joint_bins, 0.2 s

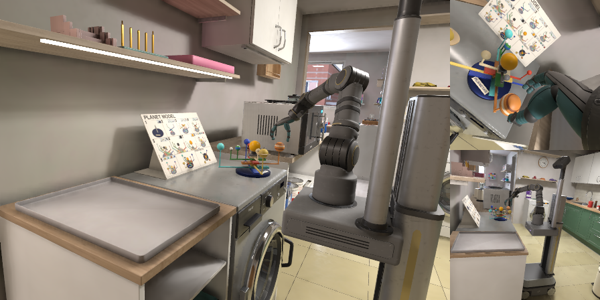R joints 104 22 50 95 19 51 -68, 353 -345 173, 1 0 -100, 100 1 1, 59, tips 13 4 104, 18 75 105, 3 75 105. Torso joints 525. Base. Camera -14 936 348, 45 -87 -18, -88 -47 5

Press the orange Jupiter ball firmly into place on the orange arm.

127 128 128 128 127 128 129 187 128 128 128 128 128 128 128 128 128 128 128 128 128
